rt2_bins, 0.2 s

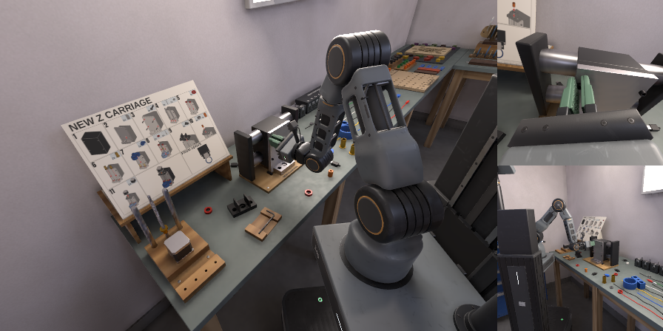R 236 -446 171, 66 -75 -1, -70 -63 33, 8. Base. Camera 337 301 637, 0 -80 -61, -100 6 -8

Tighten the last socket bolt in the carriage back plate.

0 128 128 128 90 167 124 192 128 128 128
